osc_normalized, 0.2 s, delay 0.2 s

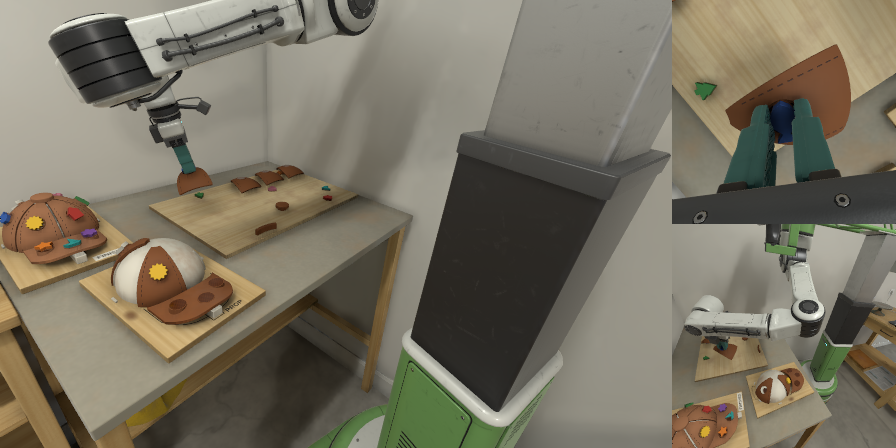R 647 200 1006, 1 -26 -97, -98 20 -6, 18. Base. Camera -221 407 1304, 68 -56 -47, -60 -80 8

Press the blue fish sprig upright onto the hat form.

[-0.215, 0.172, 0.072, -0.092, -0.122, -0.178, 0.99, 0.000, 0.000, 0.000]
